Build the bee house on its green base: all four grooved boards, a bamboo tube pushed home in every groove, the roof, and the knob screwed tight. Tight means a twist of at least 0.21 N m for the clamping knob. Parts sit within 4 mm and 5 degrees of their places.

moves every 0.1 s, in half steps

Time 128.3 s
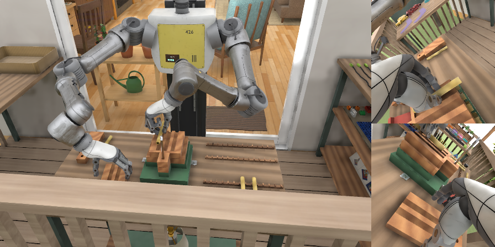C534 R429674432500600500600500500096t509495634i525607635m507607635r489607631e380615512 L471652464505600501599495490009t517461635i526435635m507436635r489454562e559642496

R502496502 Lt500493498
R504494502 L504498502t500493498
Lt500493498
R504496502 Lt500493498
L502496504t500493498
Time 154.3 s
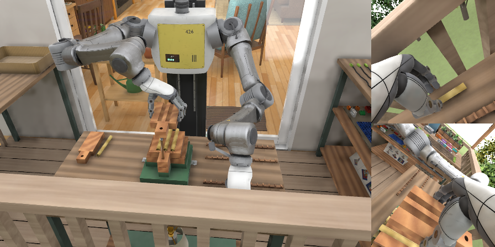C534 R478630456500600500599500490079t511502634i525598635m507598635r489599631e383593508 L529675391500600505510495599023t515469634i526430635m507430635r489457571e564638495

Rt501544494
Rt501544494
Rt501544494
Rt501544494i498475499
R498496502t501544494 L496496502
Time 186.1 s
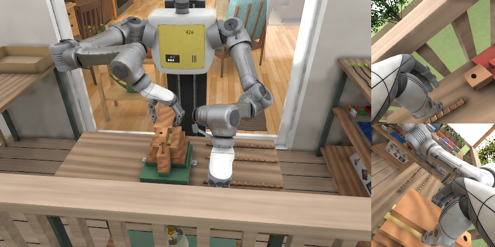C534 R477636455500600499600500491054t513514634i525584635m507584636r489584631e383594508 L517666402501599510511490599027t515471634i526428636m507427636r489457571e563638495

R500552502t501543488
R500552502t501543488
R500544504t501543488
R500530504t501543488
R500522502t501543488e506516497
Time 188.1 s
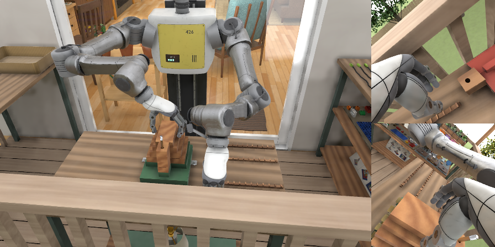C534 R477644455499600499600501491074t511506634i525596635m507596636r488597631e383599508 L511666403501599510511490599027t515471634i526428636m507427636r489457571e559638494

R454476516 L403496514
R424490521 L397496514
R405496527e431502548 L397496514
R395498531e426502557 L399496514
R393500533e431500561 L413494512
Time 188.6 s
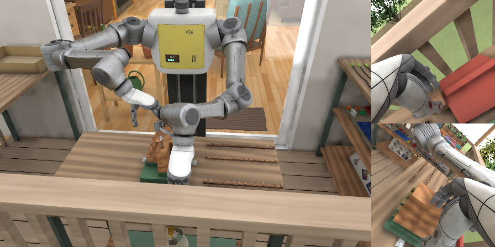C534 R458642460499600499600500491073t511506634i525596635m507596636r488597631e368597519 L485666405501599511511489599027t515471634i526428636m507427636r489457571e541635493

R393504533502502500500e435498562 L433496512
R397506530 L459498509
R397506530 L482496504
R397506530
R397506530
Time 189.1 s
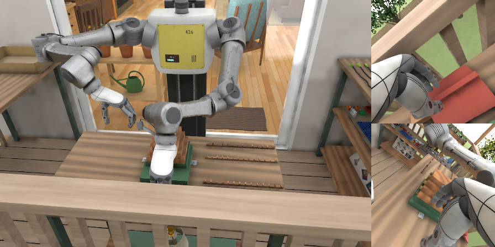C534 R430644468500600499599500490073t511506634i525596635m507596636r488597631e352596537 L475666406501599510511490599027t515471634i526428636m507427636r489457571e533633493

R407504527
R424504523
R452502516e487494524
R479498509
hold
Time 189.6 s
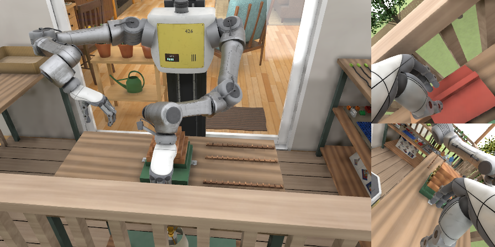C534 R413645473500600500599500490073t511506634i525596635m507596636r488597631e346593548 L474665406501599510511490599027t515471634i526428636m507427636r489457571e533632493

hold
R502496500500500500500
hold
hold
hold
hold
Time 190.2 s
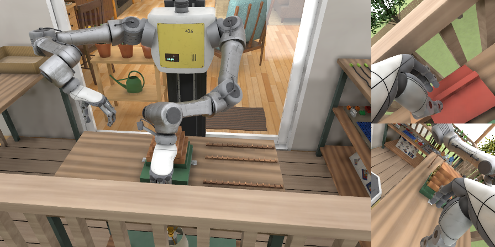C534 R413645472500600500599500490073t511506634i525596635m507596636r488597631e346593548 L475666406501599510511490599027t515471634i526428636m507427636r489457571e533632493

R504496503 L506496503
hold
R504496502
hold
L502496504
hold
L502506504
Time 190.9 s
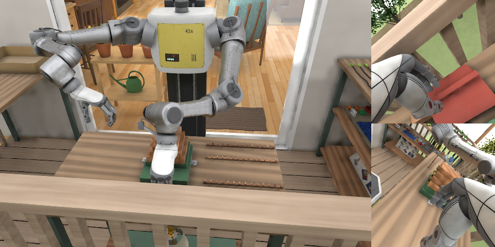C534 R413645472500600500599500490073t511506634i525596635m507596636r488597631e346594548 L475666407501599510511490599027t515471634i526428636m507427636r489457571e534633493

L502520502
L502528502
L502528502t500499500i500502500m500501500
L502518504t501495500i500505500m500505500
L502508504500498500500i500506500m500506500
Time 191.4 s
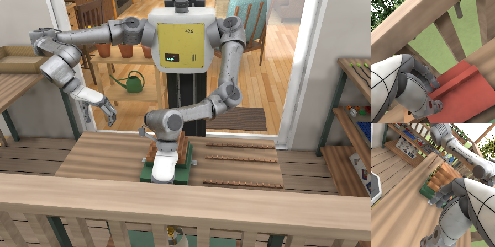C534 R413645472500600500599500490073t511506634i525596635m507596636r488597631e346594548 L475672407501599510511490599024t515470634i526430636m507429636r489457571e533635495

Lt501495500i500506500m500506500
L502498502500500500500t501496500i500506499m500506499
Li500506499m500506499
Lt501497500i499500500m500506500
L502496504t500499500i499500500m500501500
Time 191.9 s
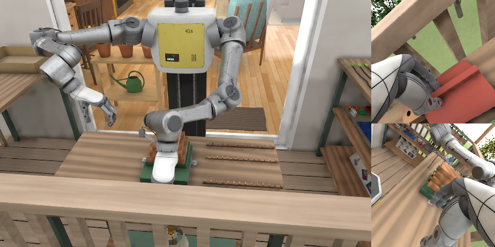C534 R413645472500600500599500490073t511506634i525596635m507596636r488597631e346594548 L475673406501599510511490599012t516465634i526437635m507437636r489457571e533635495

Lt501492498i499503499m500502499r500500499
Lt501485495i499507497m499505496r500500497
Lt502483494i499508497m499507496
Lt501484494r500500497
Lt501484495i499508498m500508497r500500497
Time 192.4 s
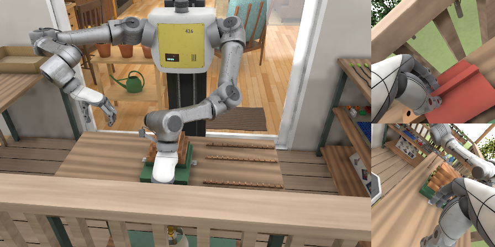C534 R413645472500600500599500490073t511506634i525596635m507596636r488597631e346594548 L475673407501599510511490599009t516463634i525437635m506437635r489456568e533636495

L502476504t501484495r500500497
L502448504t501484495r500500497
L501416506500502500500t501485495i498509497r500499497e502464482
L501392508500506500500t501485495r500499497
L503378510500508500500t501485495r500499497
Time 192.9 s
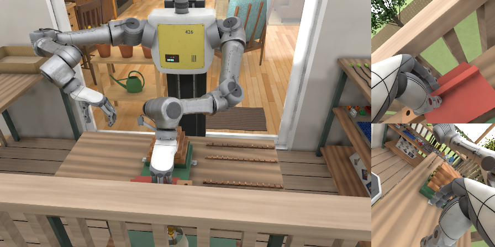C534 R413645472500600500599500490073t511506634i525596635m507596636r488597631e346594548 L475659407501599510512490599009t516463634i525437635m507437635r489456563e534630492

L501374512500510500500t501485495
L502376514500510500500t501485495r500499498
L502378514500510502500t501485495
L504392516500514502500t501485495r500498499
L502416520500518502500t501485495
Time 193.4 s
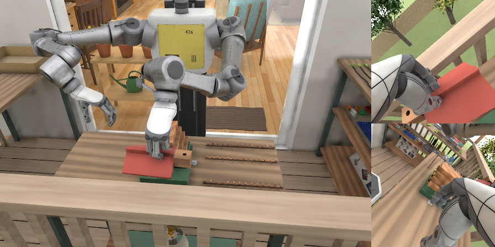C534 R413645472500600500599500490073t511506634i525596635m507596636r488597631e346594548 L475629410501600510522490597009t516463634i525437635m507437635r489454560e535615488

L503448528498524500500t501485495
L504476536498532502500t501485495
L505492542498538502500t501485495e534522500
L503496544498540502500t501485495
L503496544500542502500t501485495
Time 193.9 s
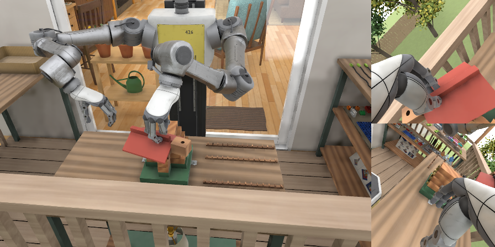C534 R414645472500600500599500490073t511506634i525596635m507596636r488597631e346594548 L475622418503600507548493587009t516463634i525437635m507437635r489453560e542617487

L503496546500542504500t501485495
L503496544500540504500t501485495
L503496544498540504500t501485495
L503496544500542502500t501485495
L503496544500542502500t501485495
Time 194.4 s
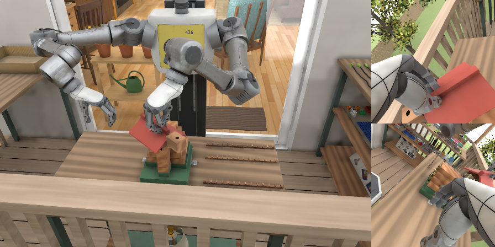C534 R413645472500600500599500490073t511506634i525596635m507596636r488597631e346594548 L476622429503600504577495564009t516463634i525437635m507437635r489453560e548621488

L503496544500540502500t501485495
L503496544498540504500t501485495
L503496546500542504500t501485495
L503496546500542502500t501485495
L503498544500540502500t501485495
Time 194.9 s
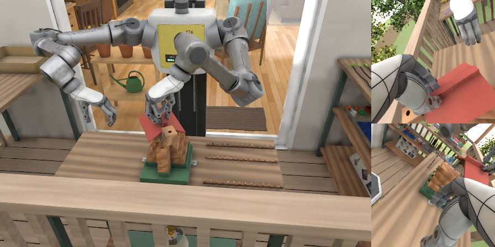C534 R413645472500600500599500490073t511506634i525596635m507596636r488597631e346594548 L476622440502600502595497532009t516463634i525437635m507437635r489453560e552624489

L503498542500540504500t501485495
L505500544500540504500t500485495e516502502
L505502544498540502500t500485495e528494501
L505504540498536502500t500485495e520496500
L504504532500530502500t500485495
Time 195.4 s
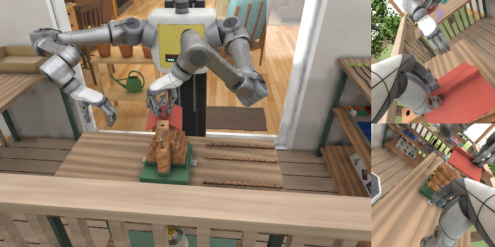C534 R414645473500600500599500490073t511506634i525596635m507596636r488597631e346594548 L476623451501600499600499498009t516463634i525437635m507437635r489453560e556624489

L500502520502518502500t500485495
Lt500485495
Lt500485495
Lt500485495
Lt500485495
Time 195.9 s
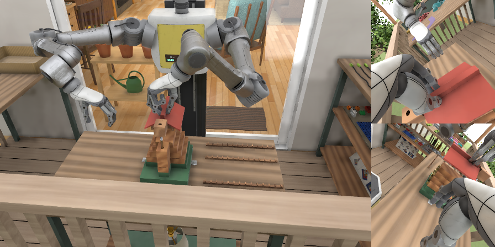C534 R413645472500600500599500490073t511506634i525596635m507596636r488597631e346594548 L476624453500600500599500490009t516463634i525437635m507437635r489453560e556624489

L504498502502502498500t500485495
L504502502505502495500t500485495e504488498
L502506502505502495500t500485495
L502506502t500485495e512488499
L504510502t500486495e512498501
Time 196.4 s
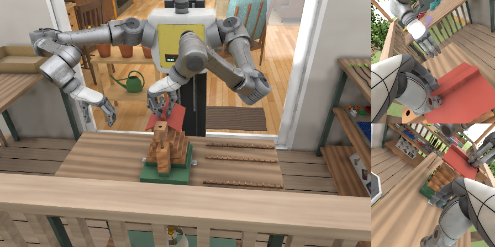C534 R413645472500600500599500490073t511506634i525596635m507596636r488597631e346594548 L476626453503600503599497489009t516463634i525437635m507437635r489453560e557622489

L504512502t500486495m499509496
L502512504t500486495
Lt500485495m499508496
Lt500485495
Lt500485495
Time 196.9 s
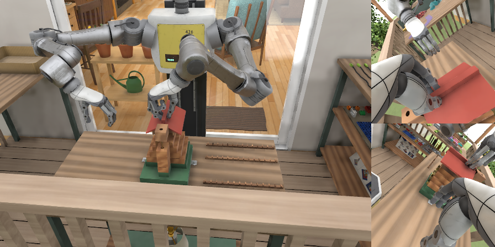C534 R413645472500600500599500490073t511506634i525596635m507596636r488597631e346594548 L477628453503600503599498489009t516463634i525438635m507438635r489453560e559623489

Lt500485495
L502506502t500485495
L502526500502502498500t500485495
L502536500t500485495
L502534500t500485495
L502526502t500485495
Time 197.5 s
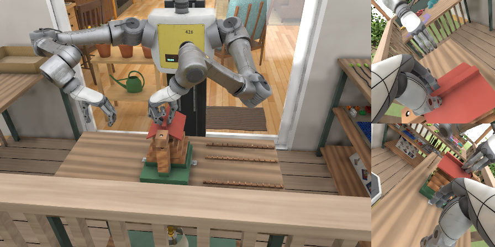C534 R413645472500600500599500490073t511506634i525596635m507596636r488597631e346594548 L476635452504600504599497488009t516463634i525438635m507438635r489453560e559626490

L502522504t500486495i499508497
L502512504t500493498i500504498m500503498
L502500502t500501500i499500500m500499500
L502496502i500499500
R502496502 Li500499500
L502496502t500501500i500499500m500499500
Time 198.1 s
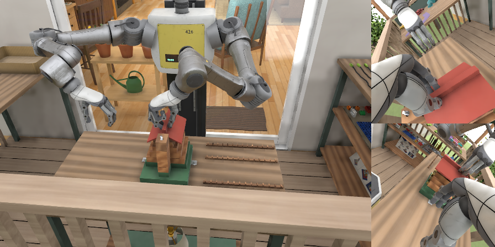C534 R413645472500600500599500490073t511506634i525596635m507596636r488597631e346594548 L476638452504600504599497488013t516465634i525436635m507436635r489453560e559628491

Li500498500m500498500
Lt499505500i500494500m500494500r500501501
Li500494500m500494500r500502505
Lr500503507
L502488502t500501500m500498500r500503507
L502470502r500501506
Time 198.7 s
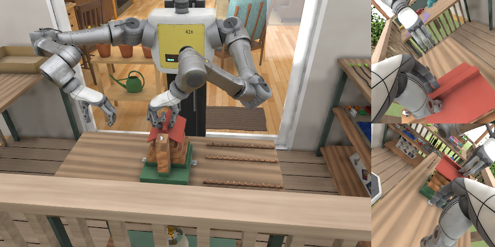C534 R413645473500600500599500490073t511506634i525596635m507596636r488597631e346594548 L476637452504600504599497488024t515470634i525430635m507430635r489456567e559628490

L510458499500498500500t500502500i500497500m500496500
L521464491500494500500t499506500i500493500m500493500
L542478477500486500500t499508500i500491500m500491500r500500501
L568494460498476500500
L587506449498470500500
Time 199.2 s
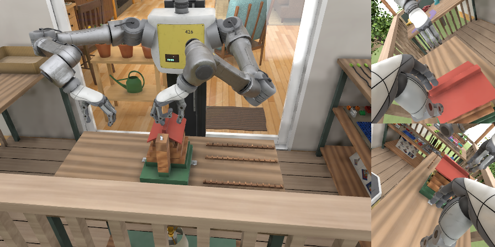C534 R413645473500600500599500490073t511506634i525596635m507596636r488597631e346594548 L484631447504600504600497497039t514477634i525421635m507421635r489457571e564624490

L592518447498470500500
L588530447498470500500
L585538450498470500500
L587544449498470500500
L586544447498470500500
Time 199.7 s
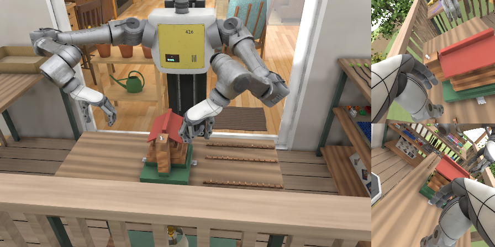C534 R413645473500600500599500490073t511506634i525596635m507596636r488597631e346594548 L506640433502600504597497524041t514478634i525420635m507420635r489457571e578629495

L587546449496470500500
L585546450496470500500
L585544450498472500500
L585542450498472500500
L585544450496470498500
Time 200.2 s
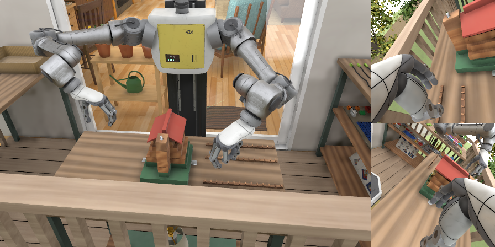C534 R414645473500600500599500490073t511506634i525596635m507596636r488597631e346594548 L528652419500600503587498549041t514478634i525420635m507420635r489457571e587633500

L585544450496470498500
L583546450498470500500
L583544450498470500500
L583544450496470498500
L583544450496470498500
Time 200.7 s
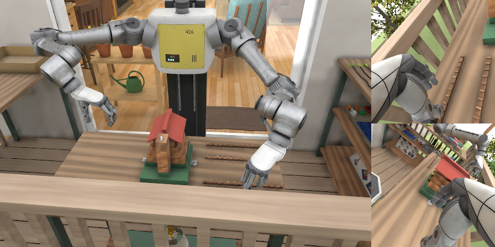C534 R414645472500600500599500490073t511506634i525596635m507596636r488597631e346594548 L550664406500600502571499570041t514478634i525420635m507420635r489457571e590635503

L575540455496474498500
L560530465498480500500
L538518477498486500500
L517506490
L502498500498498498500
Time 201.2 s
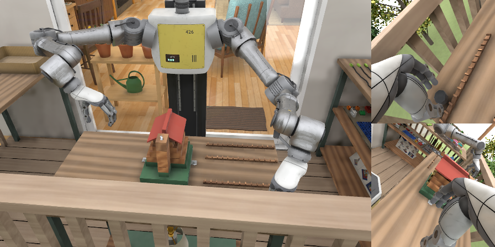C534 R414645472500600500599500490073t511506634i525596635m507596636r488597631e346594548 L563672397499600501559500581041t514478634i525420635m507420635r489457571e589634502

L498494502
hold
hold
hold
L496496502
hold
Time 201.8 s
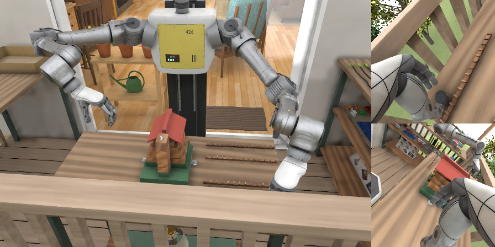C534 R414645472500600500599500490073t511506634i525596635m507596636r488597631e346594548 L563672397500600500559500581041t514478634i525420635m507420635r489457571e589634502

hold
hold
L498510502
L498522500
L500528502
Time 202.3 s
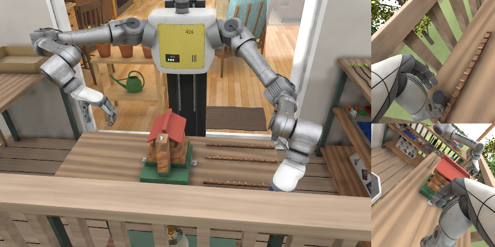C534 R414645473500600500599500490073t511506634i525596635m507596636r488597631e346594548 L562675397500600500559500581041t514478634i525420635m507420635r489457571e588635502

L500526502t500498500i500501500m500501500
L500516504t501495500i500505500m500505500
L500506504
Lt501496500i500505500m500505500
Lt501497500i500505500m500505500
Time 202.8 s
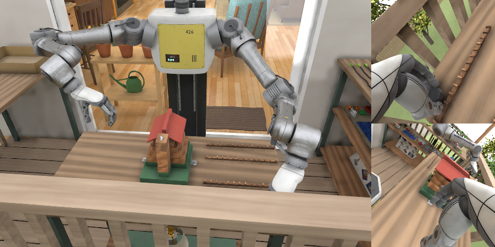C534 R414645473500600500599500490073t511506634i525596635m507596636r488597631e346594548 L563679397500600500559500581031t515473634i525426635m507426635r489457571e588637502

Lt500497500i500505500m500505500
L500496502t500497500i500505500m500505500
Lt500501500i500505500m500505500
Lt500498500i500501500m500501500
Lt501490498i500503499m500503499r500500498
Lt502482496i499505498m500504498r500500497
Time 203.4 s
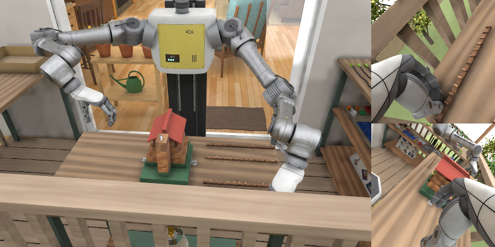C534 R414645473500600500599500490073t511506634i525596635m507596636r488597631e346594548 L563679397500600500559500581025t515471634i526430636m507430636r489457570e587637502

Lt502482495i499507498m500507497r500500497
L500494504t501483495i499509497m500509496r500500497
L493474507500496500500t501484495i499510497r500500497
L481450510500492500500t501484496r500500497
L452438522500484500500t501483496m499509497r500499497
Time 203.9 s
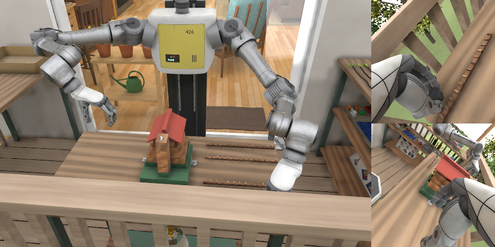C534 R414645472500600500599500490073t511506634i525596635m507596636r488597631e346594548 L560673398500600500556500583023t515470634i526431635m507430635r489456565e588637503

L425438533500476500500t501483496r500499497
L406442541500470500500t502483495i498508498r500499497
L404440542500468500500t502483495r500499497
L404442542500466500500t502483495
L404442542500466502500t501483495r500499499
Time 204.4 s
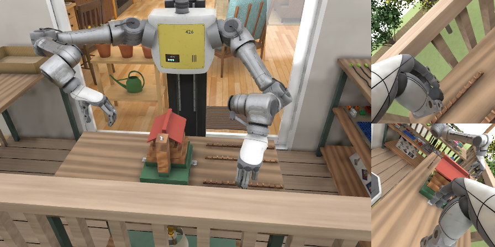C534 R414645473500600500599500490073t511506634i525596635m507596636r488597631e346594548 L536658408500600499530501595023t515470634i525430635m507430635r489455561e585641503

L402442542500468502500t501483495r500498499
L404440540502468500500t501483495
L402440540502468500500t501483495
L404440542502468500500t501483495
L404442542502468500500t501483495
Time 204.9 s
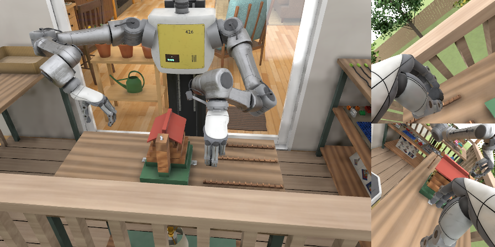C534 R413645472500600500599500490073t511506634i525596635m507596636r488597631e346594548 L511644418499600499502501600023t515470634i525430635m507430635r489453560e568640497

L404440542502468500500t501483495
L404440542502468498500t501483495
L404442542500468498500t501483495e403460479
L400444542500468500500t501483495e440418469
L402452542500468500500t501483495e479366458
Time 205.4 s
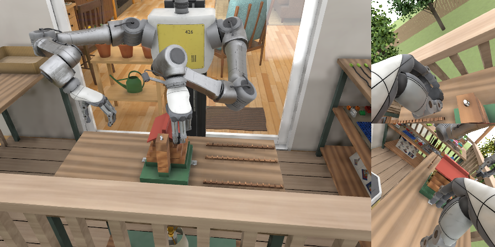C534 R413645472500600500599500490073t511506634i525596635m507596636r488597631e346594548 L485630428500600499473501596023t515470634i525430635m507430635r489453560e545629490

L422468535502470500500t501483495e490368467
L443484529502476500500t501483495e480408484
L468494518502486502500t501483495e483452494
Lt501483495
Lt501483495
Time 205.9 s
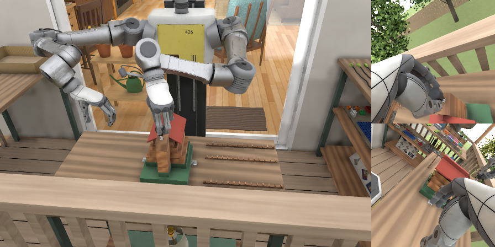C534 R413645473500600500599500490073t511506634i525596635m507596636r488597631e346594548 L474628433500600500459500591023t515470634i525430635m507430635r489453560e542608486

Lt501483495
Lt501483495
Lt501483495
Lt501483495
Lt501483495
Lt501483495
Lt501483495
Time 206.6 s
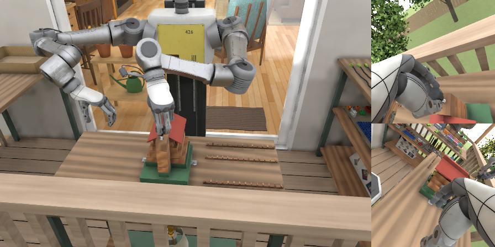C534 R413645473500600500599500490073t511506634i525596635m507596636r488597631e346594548 L475628433500600500459500591023t515470634i525430635m507430635r489453560e543608486

Lt500483495
L502496504t500483495
L502498504t500483495
L501502506498500500500t500483495e504498500
L501504506t500483495e506496499
L502506504498500500500t500483495e508494499
L502508504t500483495e508494499
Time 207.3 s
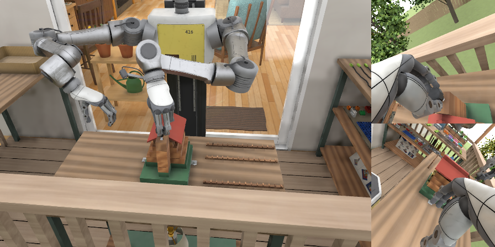C534 R413645473500600500599500490073t511506634i525596635m507596636r488597631e346594548 L474629434500600499459501591023t515470634i525430635m507430635r489453560e544607485

L502508502t500483495e508492499
L502506502t500483495e506492499
L502502502t500483495e504494500
L502500504500518502500t500483495e530476498
L502498504500554502500t500484495i499509497e564466498
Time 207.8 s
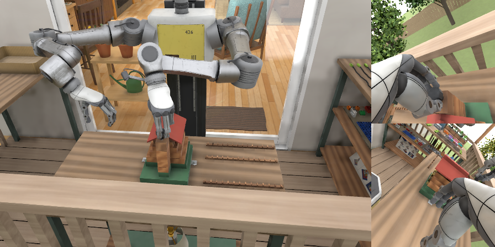C534 R413645472500600500599500490073t511506634i525596635m507596636r488597631e346594548 L474631433500600499467501595023t515469634i525430636m506430635r489453560e548602485

L502498504500588502500t500484495
L505498505500610502500t500484495e592518509
L504498504500620502500t500484496
L504498504500624502500t500485496m500510496
L502496504500602502500t500484496
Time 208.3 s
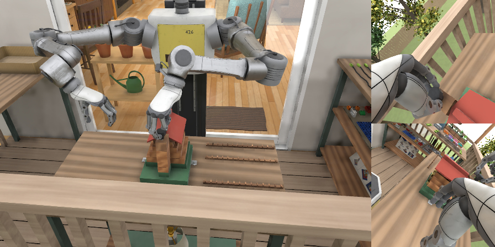C534 R413645472500600500599500490073t511506634i525596635m507596636r488597631e346594548 L475631434500600500561500579023t515469634i526430635m506430635r489453560e569602487

L502496504498556504500t500485496
Lt500484496
Lt500484496
Lt500484496
L502496502500500500500t500491498i499505499m500505498
L502496502502500498500t500499500i500501500m500501500
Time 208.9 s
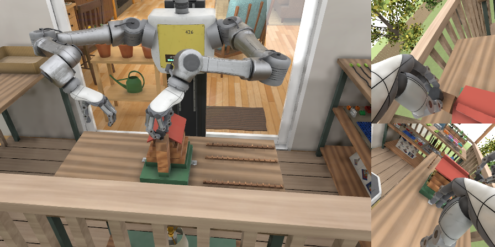C534 R413645473500600500599500490073t511506634i525596635m507596636r488597631e346594548 L475631434499600499572501569023t515470634i526430635m507430635r489453560e572602488

L512496499t500501500i500499500m500499500
L535496492500500498500
L540496501t500501500i500500499m500500499
L518498530t500502500i499503499m500499500
L482500554t499505500i498506498m500495500
